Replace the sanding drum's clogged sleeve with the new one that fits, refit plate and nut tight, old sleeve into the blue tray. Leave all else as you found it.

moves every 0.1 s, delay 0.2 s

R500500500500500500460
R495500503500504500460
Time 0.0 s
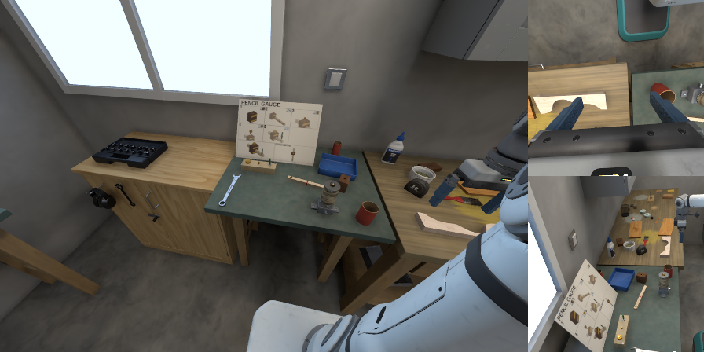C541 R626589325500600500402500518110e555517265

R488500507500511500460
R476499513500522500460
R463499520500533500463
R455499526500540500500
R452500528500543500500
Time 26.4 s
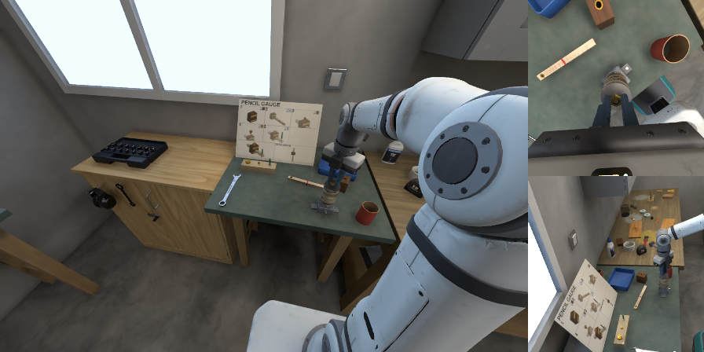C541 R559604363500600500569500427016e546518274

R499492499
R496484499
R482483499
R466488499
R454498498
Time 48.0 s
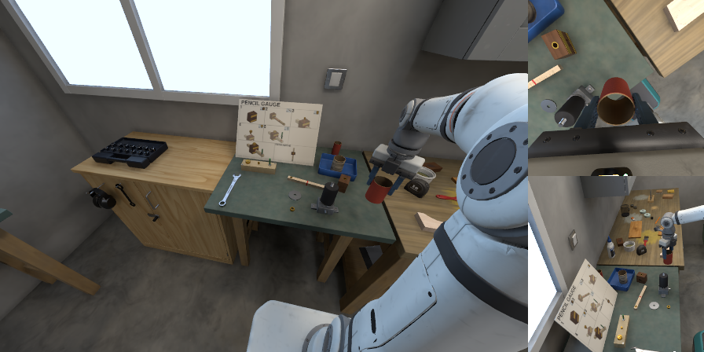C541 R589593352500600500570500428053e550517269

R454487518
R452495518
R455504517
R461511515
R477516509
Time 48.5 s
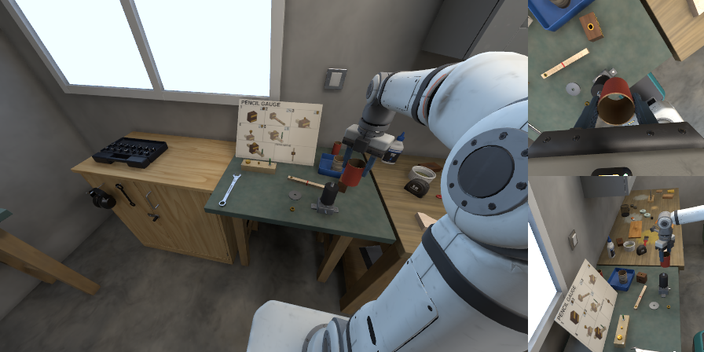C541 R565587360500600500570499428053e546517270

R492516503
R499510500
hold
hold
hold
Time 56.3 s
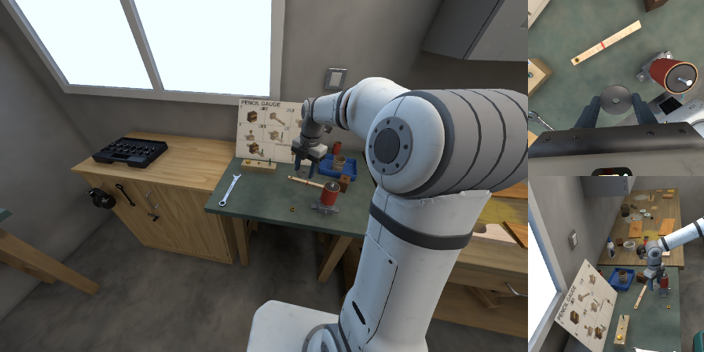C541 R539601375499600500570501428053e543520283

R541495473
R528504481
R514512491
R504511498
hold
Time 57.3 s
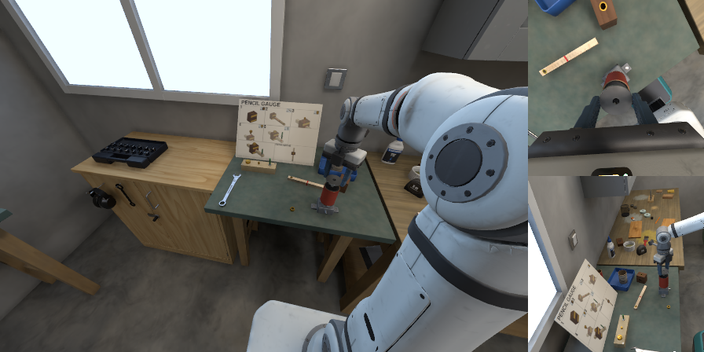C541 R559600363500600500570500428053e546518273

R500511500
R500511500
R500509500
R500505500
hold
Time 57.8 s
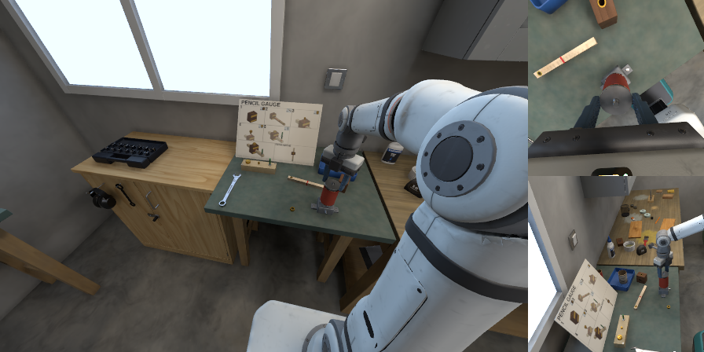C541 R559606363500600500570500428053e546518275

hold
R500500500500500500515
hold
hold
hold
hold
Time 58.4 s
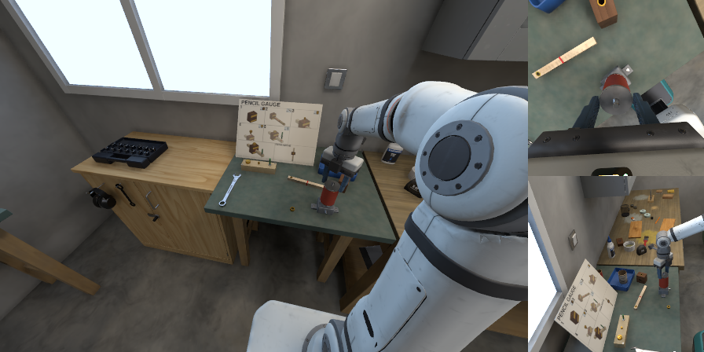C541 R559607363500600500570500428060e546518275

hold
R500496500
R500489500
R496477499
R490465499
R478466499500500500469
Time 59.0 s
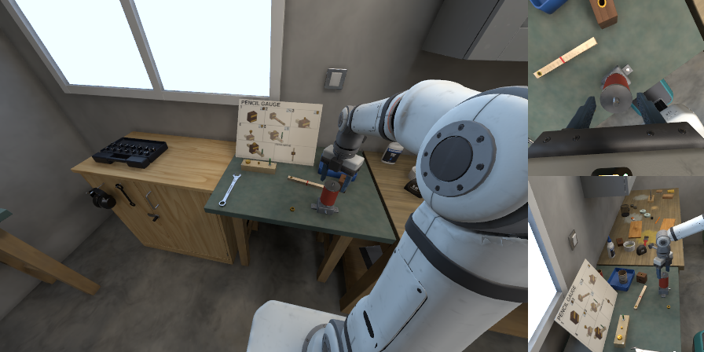C541 R559605363500600500570500428068e546518275

R462478499
R452493498
R449504497
R454517498500500500500
R463532499
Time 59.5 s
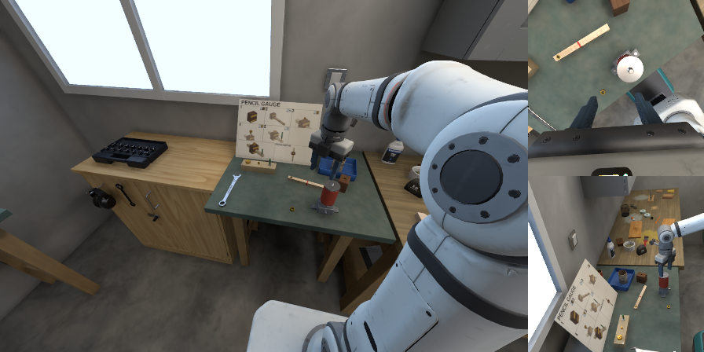C541 R544592362500600500570500428057e543517270

R475543499
R488549499
R496551500
R499551500
R500542499
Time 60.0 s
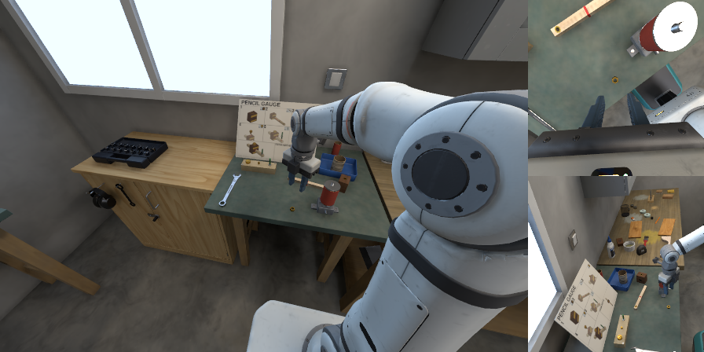C541 R527612361500600500570500428037e540518277

R501529499
R501516500
R500506500
hold
hold
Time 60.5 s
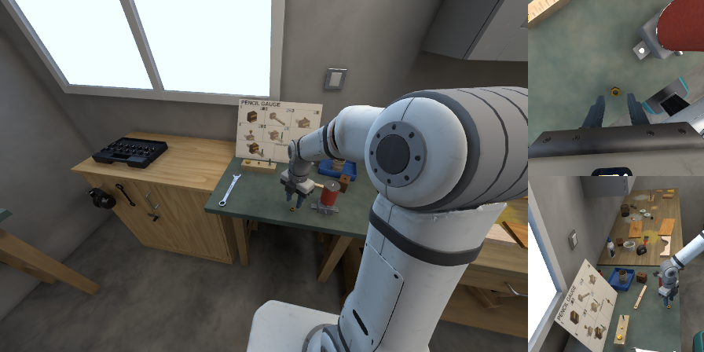C541 R527629361500600500570500428037e539520283

hold
R500504500500500500494
R500509500
R500515501
R499518501
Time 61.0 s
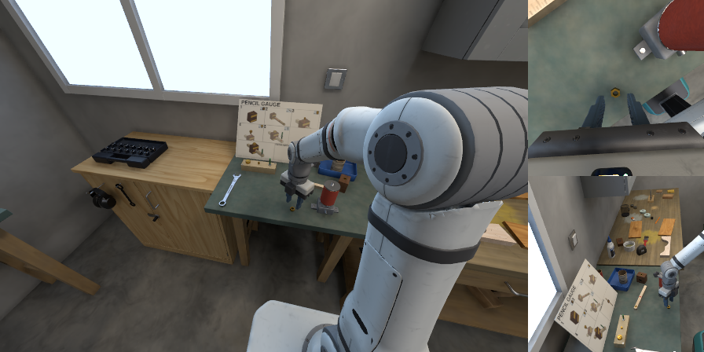C541 R527630361500600500570500428032e539520284

R499515500
R500510499
hold
R500501500
R500500500500500500470
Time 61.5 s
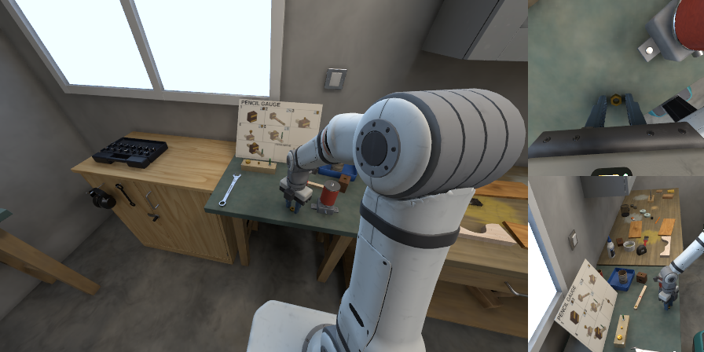C541 R527638361500600500570500428031e538522288

hold
hold
hold
hold
hold
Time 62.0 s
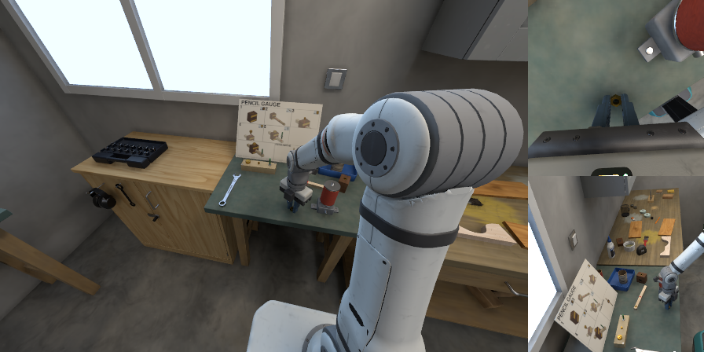C541 R527638361500600500570500428016e538522288

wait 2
R500492500
R500482500
R500467500
R501456500
R503449500500499500500
R508448500500497500500
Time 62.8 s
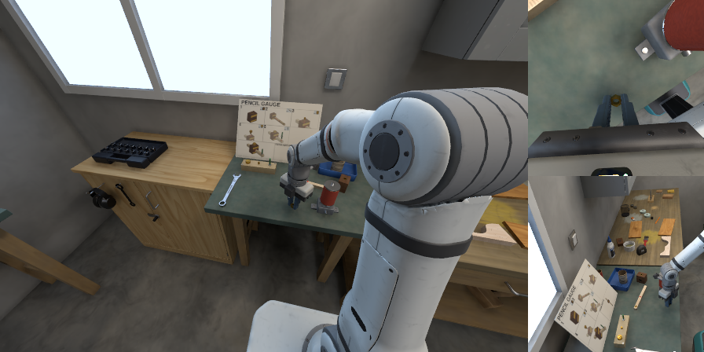C541 R527628361500600500570500428016e539519281

R519452501500492500500
R530459501499488500500
R541469502499484500500
R547478502500481500500
R549486502500480500500
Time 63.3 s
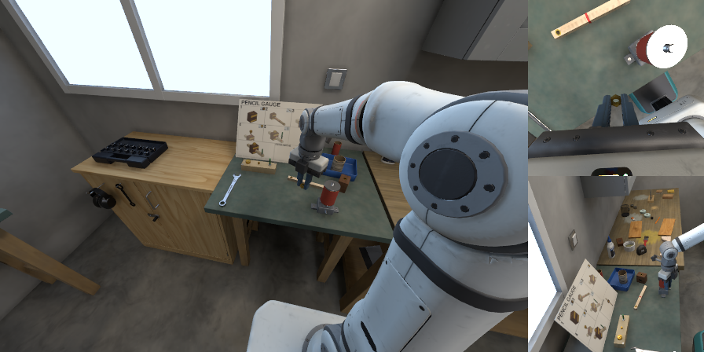C541 R535604361500600500577500436016e542517273

R546492502500481499500
R532502502500487499500
R515511500500494499500
R504510500500498499500
R501504500500499500500
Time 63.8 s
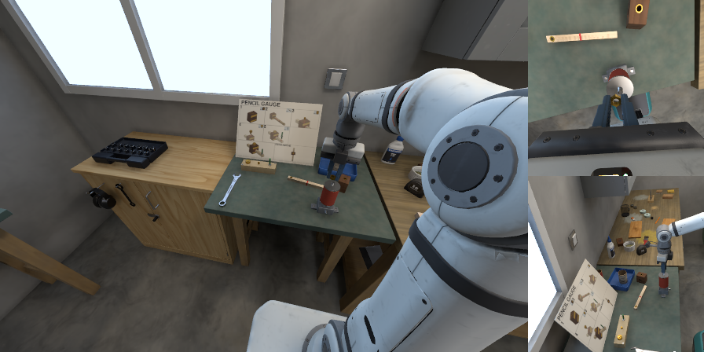C541 R558598363500600500594500465016e546517273

hold
hold
R500502500
R500505500
R500507500
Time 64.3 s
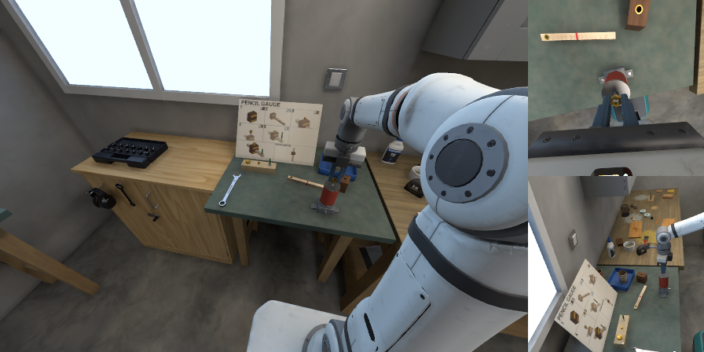C541 R559600363500600500594500466016e546518273

R500507500
R500507500
R500506500
hold
R500502500
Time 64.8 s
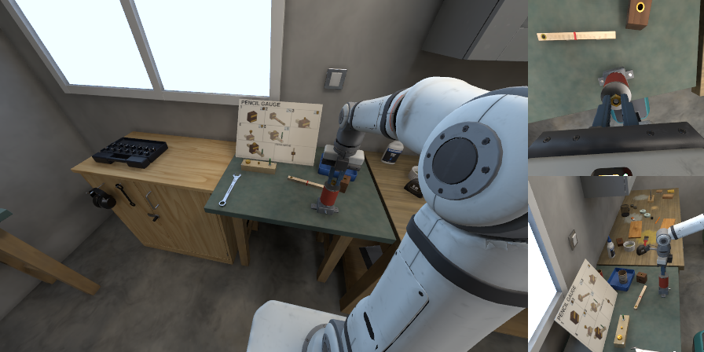C541 R559604363500600500594500466016e546518274

hold
hold
R500502500500522500500
R500502500500544500500
R500502500500552500500
R500502500500553500500
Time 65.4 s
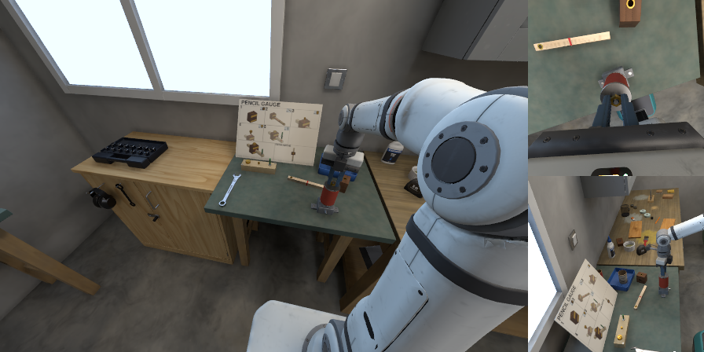C541 R559604363500600500585500447016e546518275

R500502500500553500500
R500502500500553499500
R500502500500553499500
R500502500500553500500
R500502500500553500500
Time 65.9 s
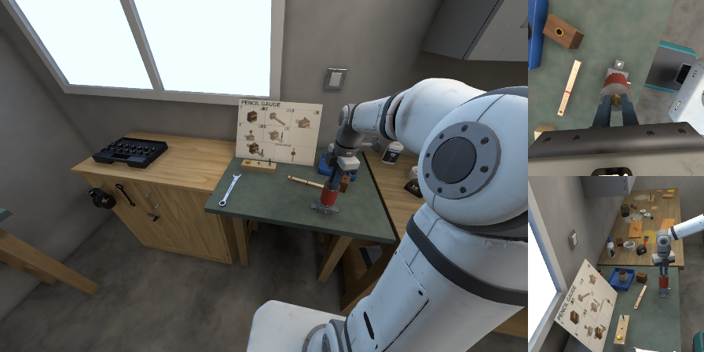C541 R559604363500600500504500400016e546518274

R500502500500553500500
R500502500500553500500
R500502500500554500500
R500502500500554500500
R500502500500553500500
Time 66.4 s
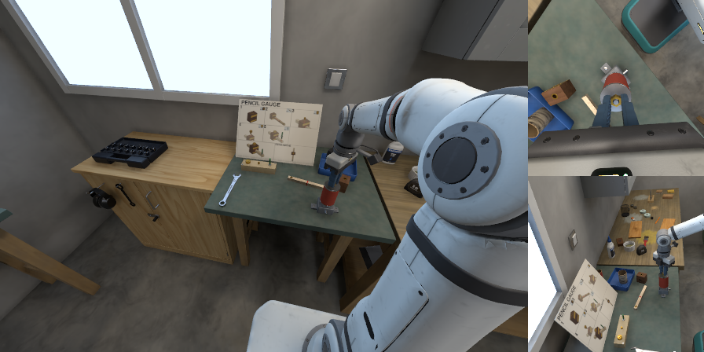C541 R559604363500600500414500450016e546518274

R500502500500553500500
R500502500500553500500
R500502500500553499500
R500502500500553500500
R500502500500553500500
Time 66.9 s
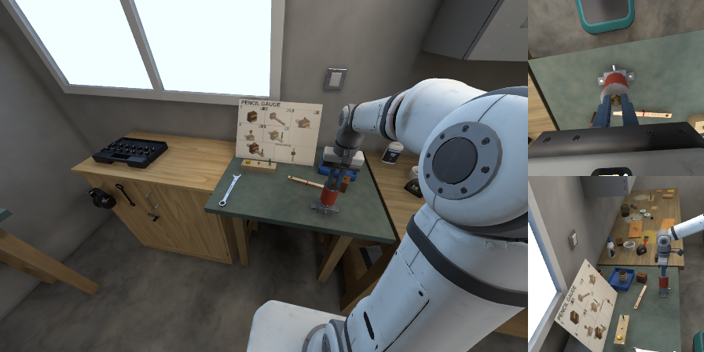C541 R559604363500600500410500544016e546518274

R500502500499553500500
R500502500500553500500
R500502500500553500500
R500502500500553500500
R500502500500553500500
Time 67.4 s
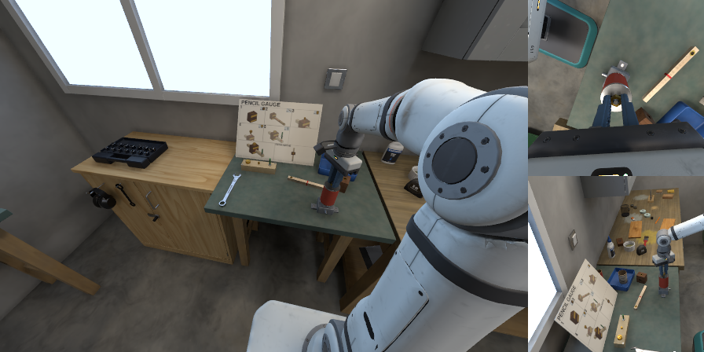C541 R559605363500600500476500597016e546518274

R500502500500553500500
R500502500500554500500
R500502500499554500500
R500502500499553500500
R500502500500553499500
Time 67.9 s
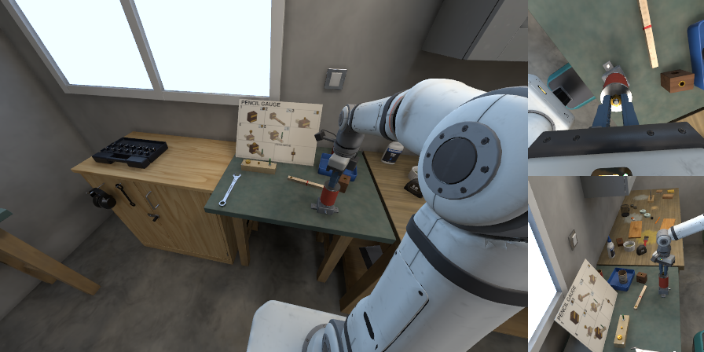C541 R559605363500600500568500573016e546518274

R500502500500549499500
R500502500500531500500
R500501500500512500500
hold
hold
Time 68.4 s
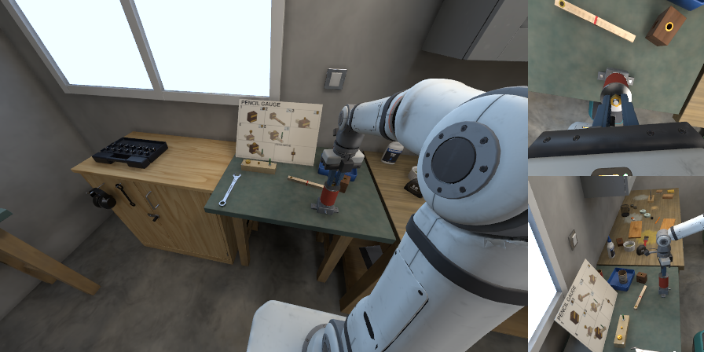C541 R559605363500600500600500506016e546518275

R500501500500500500510
hold
hold
hold
R500500500500497500500
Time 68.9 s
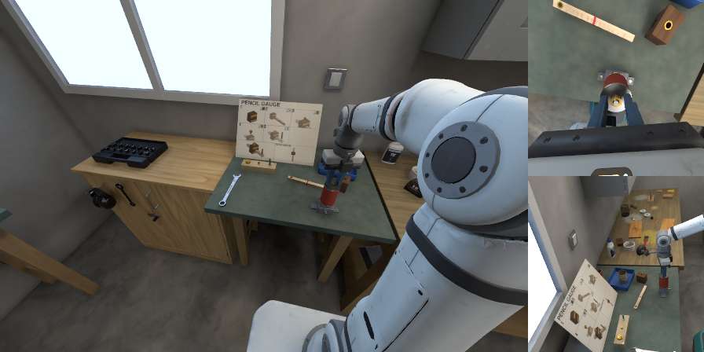C541 R559605363500600500600500506026e546518274

R500500500500478500500
R500500500500457500500
R500500499500448500500
R500500500499447500500
R500499500499446500500
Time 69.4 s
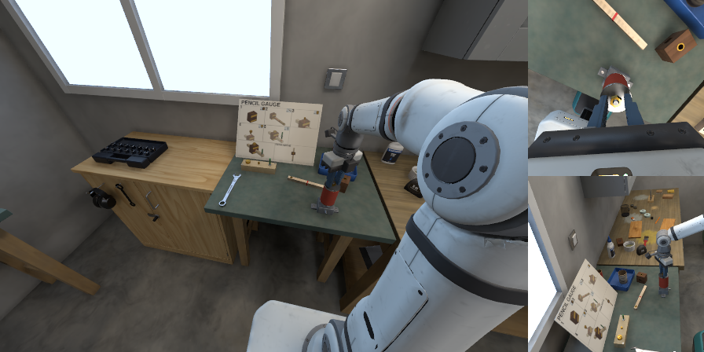C541 R559605363500600500589500546026e546518274

R500500500500446501500
R500500500500446501500
R500500500500446500500
R500500500500446500500
R500499499500446501500
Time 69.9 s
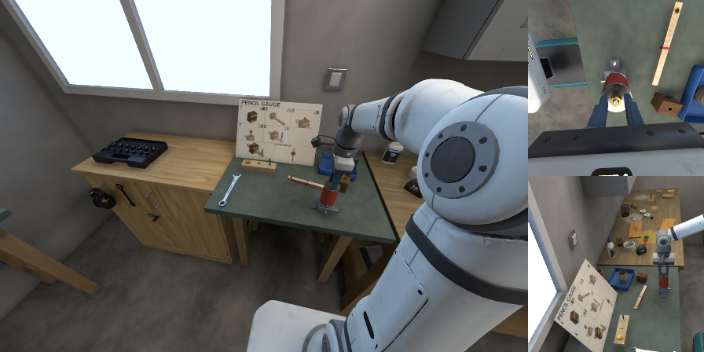C541 R559605363500600500498500600026e546518275

R500499500500446501500
R500500500500446500500
R500500500500446500500
R500499500500446500500
R500500500500447500500
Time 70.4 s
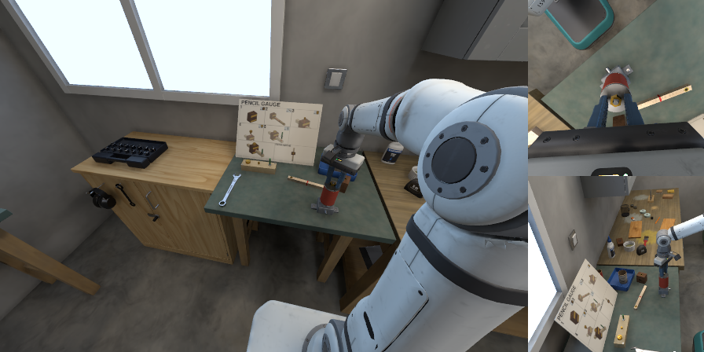C541 R559605363500600500414500552026e546518274

R500500500500447500500
R500500500500446500500
R500499500500446500500
R500500500500446500500
R500500500500446500500
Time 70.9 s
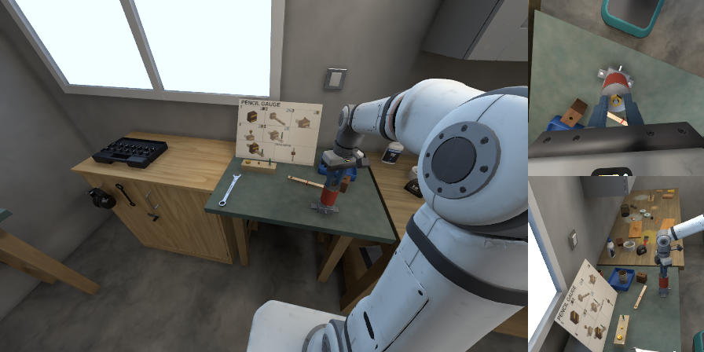C541 R559605363500600500410500456026e546518274

R500500500500446500500
R500499500500446500500
R500499500500446500500
R500500500500446500500
R500500500500446500500
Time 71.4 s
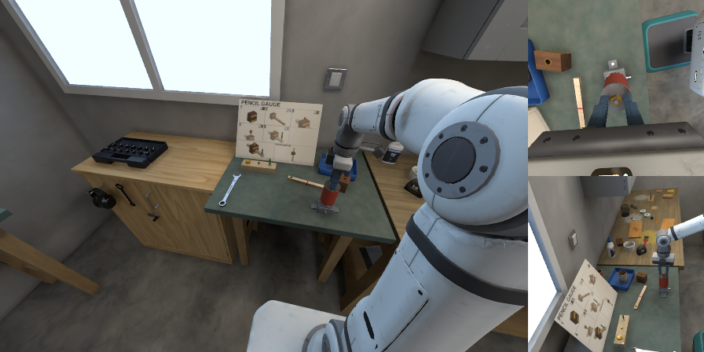C541 R559605363500600500490500401026e546518274

R500500500500450500500
R500499500500469500500
R500500500500489500500
R500500500500498500500
R500500500500500500474
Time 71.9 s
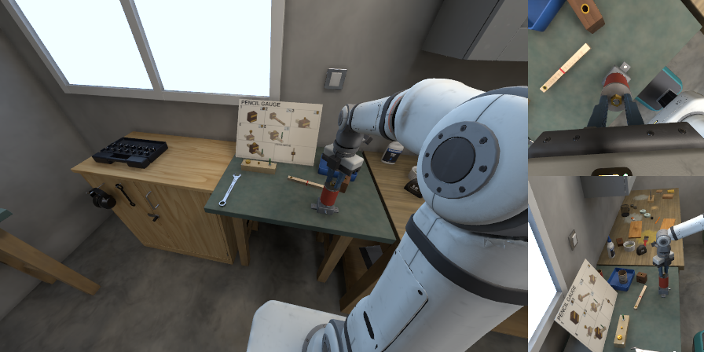C541 R559605363500600500555500416026e546518275

hold
hold
hold
hold
hold
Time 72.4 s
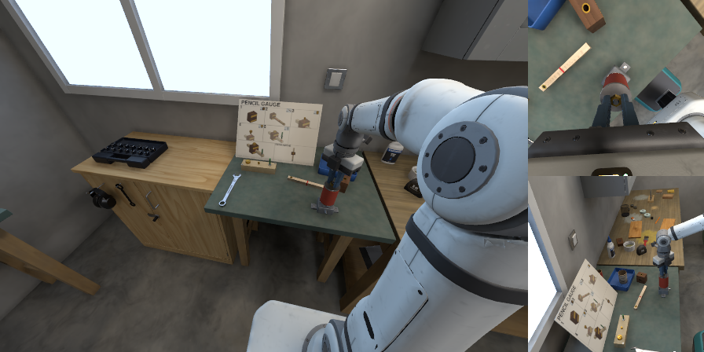C541 R559605363500600500555500416016e546518275

R500500500500522500500
R500500500500545500500
R500500500500553500500
R500500500500554500500
R500500500500554499500
R500500500500554499500
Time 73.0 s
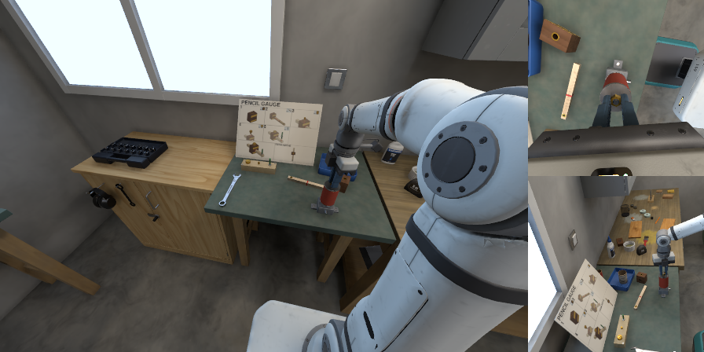C541 R559605363500600500496500400016e546518275

R500500500500554500500
R500500500500554500500
R500500500500554499500
R500500500500554499500
R500500500500554500500
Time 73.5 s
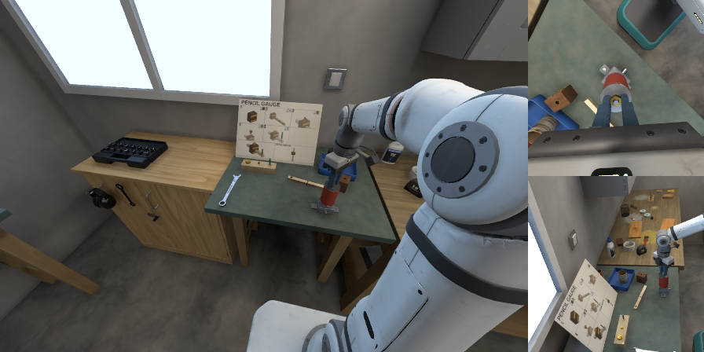C541 R559605363500600500413500450016e546518275

R500500500500554500500
R500500500500554499500
R500500500500553499500
R500500500500553499500
R500500500500554499500
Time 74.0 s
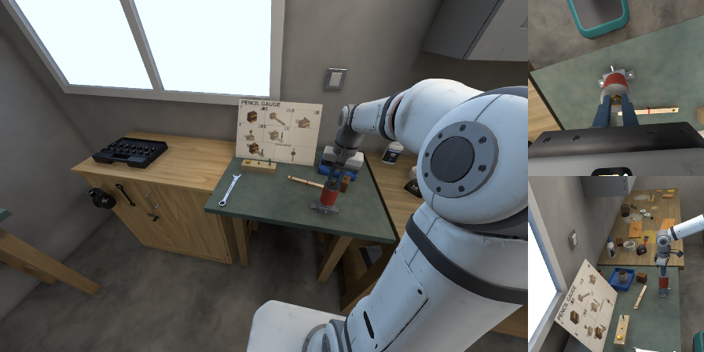C541 R559605363500600500417500555016e546518275

R500500500500554499500
R500500500500554500500
R500500500500554500500
R500500500500554499500
R500500500500554499500
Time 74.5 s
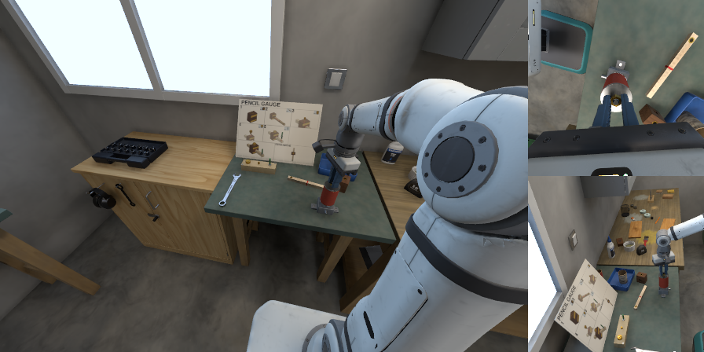C541 R559605363500600500502500600016e546518275

R500500500500554499500
R500500500500554499500
R500500500500554499500
R500500500501554499500
R500500500501550499510
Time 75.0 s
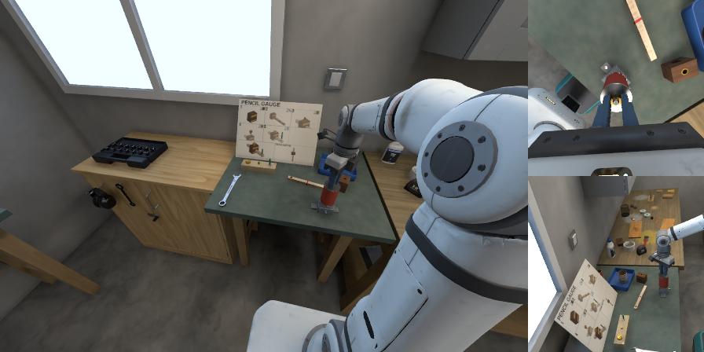C541 R559605363500600499586500551016e546518275

R500500500500531500500
R500500500500512500500
hold
hold
hold
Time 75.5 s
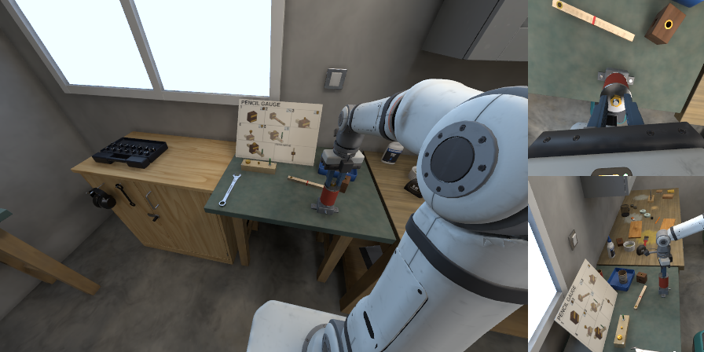C541 R559605363500600500600500505026e546518275

R500499500500476500500
R500499500500453500500
R500500500500444500500
R500500500500444500500
R500500500500444501500
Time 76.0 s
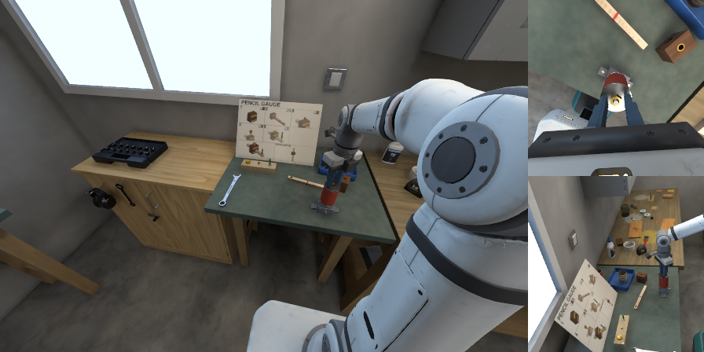C541 R559605363500600500582500557026e546518274

R500500500499444501500
R500500500500444500500
R500500500500444500500
R500499499500444500500
R500500500500444500500
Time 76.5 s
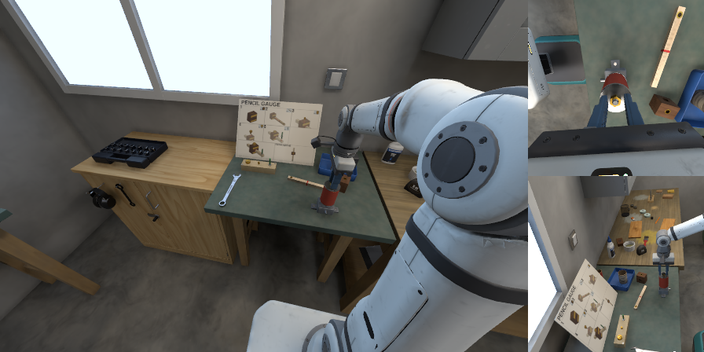C541 R559605363500600500503500600026e546518274

R500500500500444500500
R500500500499444500500
R500500500499444500500
R500500500500444501500
R500499500500444501500
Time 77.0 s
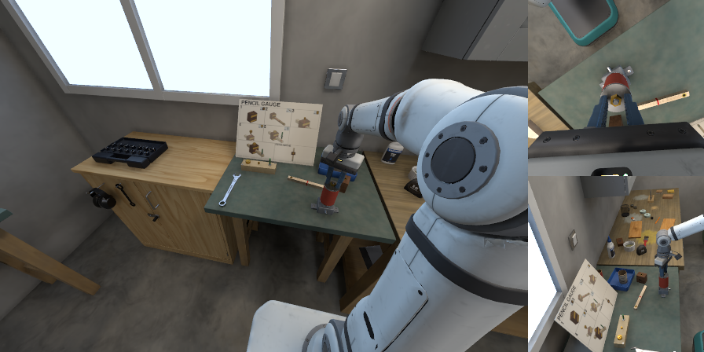C541 R559605363500600500415500552026e546518275

R500499500500444500500
R500500500500444500500
R500500500500444500500
R500500500500444500500
R500500500500448500500
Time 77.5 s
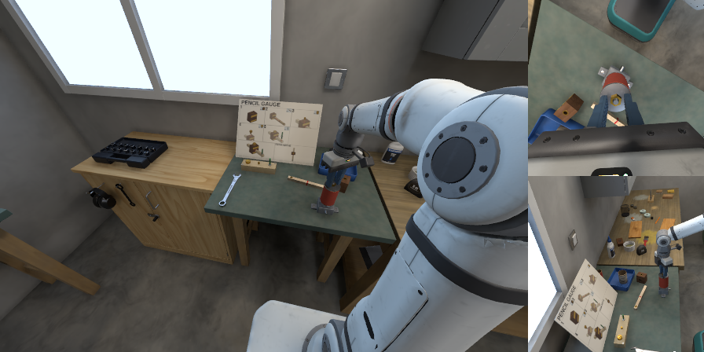C541 R559605363500600500412500452026e546518275

R500500500500467500500
R500500500500488500500
R500500500
R500500499500500500474
hold
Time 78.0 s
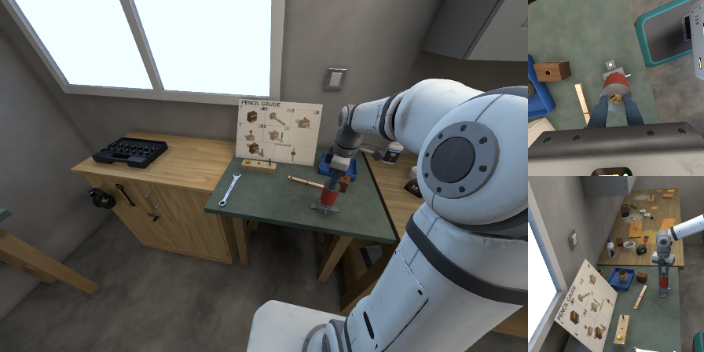C541 R559605363500600500455500411026e546518275

hold
hold
hold
hold
hold
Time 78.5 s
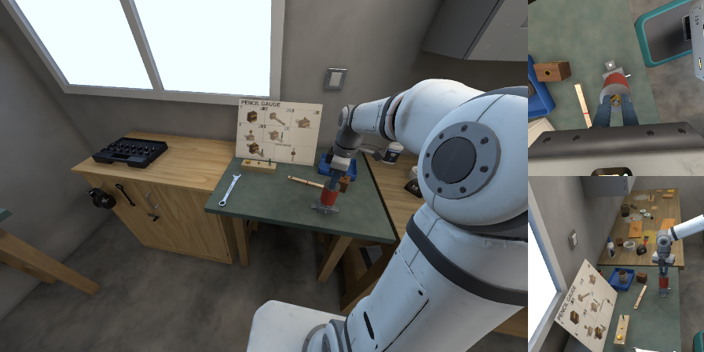C541 R559605363500600500455500411016e546518274

hold
R500500500500523500500
R500500500500547500500
R500500500500556500500
R500500500500556500500
R500500500500556500500
R500500500500556500500
